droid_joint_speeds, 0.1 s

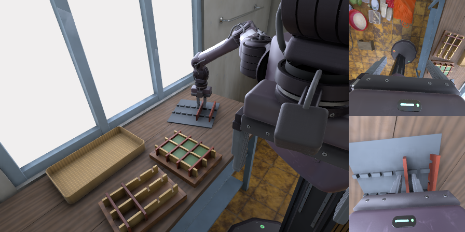R joints 91 119 -126 68 -56 12 -10, 52 -717 41, 0 0 -100, -80 59 0, 27. L joints 170 39 -117 126 -83 64 -162, 299 153 486, 0 0 -100, 53 -85 0, 110. Torso joints 728. Base. Camera 461 280 714, -19 -80 -57, -95 29 -9

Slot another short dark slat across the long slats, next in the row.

[0.00, 0.01, 0.01, 0.01, 0.00, -0.01, 0.00, 1.00, 0.00, 0.01, 0.00, 0.00, 0.00, 0.00, 0.00, 0.00, 0.000, 0.000, 0.000, 0.00]
